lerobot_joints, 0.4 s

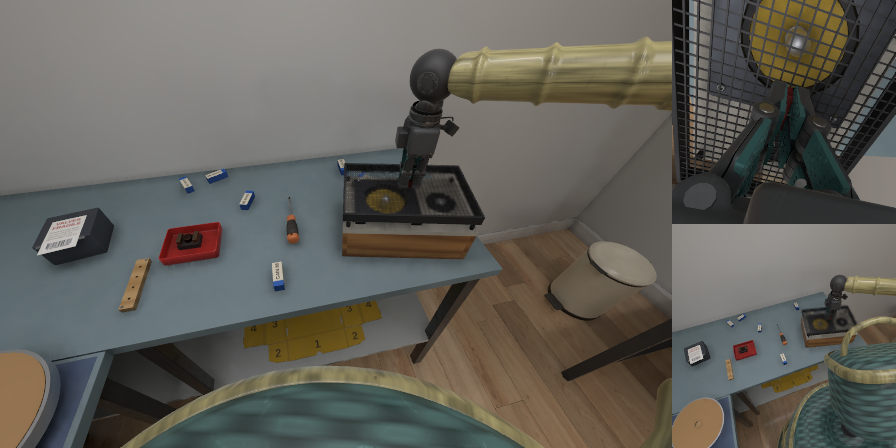R joints 123 42 65 112 -68 -81 -29, 671 -146 175, -1 0 -100, 100 2 -1, 6. Torso joints 519. Base. Head 3 46. Camera 131 4 569, 69 4 -72, 6 -100 0
{"j1.pos": 122.8, "j2.pos": 42.5, "j3.pos": 65.1, "j4.pos": 111.6, "j5.pos": -68.0, "j6.pos": -80.8, "j7.pos": -29.3, "grip.pos": 5, "t1.pos": 519.0, "forward.pos": 0.0, "left.pos": 0.0, "turn_left.pos": 0.0, "pan.pos": 3.3, "tilt.pos": 45.9}

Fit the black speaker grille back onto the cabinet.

{"j1.pos": 122.6, "j2.pos": 42.6, "j3.pos": 64.7, "j4.pos": 112.0, "j5.pos": -68.5, "j6.pos": -80.2, "j7.pos": -29.4, "grip.pos": 0, "t1.pos": 519.0, "forward.pos": 0.0, "left.pos": 0.0, "turn_left.pos": 0.0, "pan.pos": 3.3, "tilt.pos": 45.9}
